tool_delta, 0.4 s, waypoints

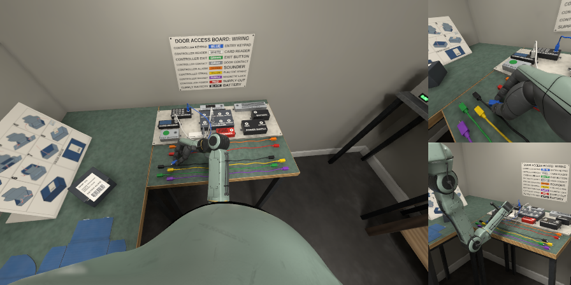R -185 695 419, -57 74 -36, -50 4 87, 2, tips 19 37 149, 22 64 151, 8 53 77, -13 50 68. Base. Head 14 53. Camera 1567, 0 80 60, 100 0 0

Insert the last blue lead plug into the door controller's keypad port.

R511499489499500500498t501511497i502489496m500501499r500502499 B500500500 E499500
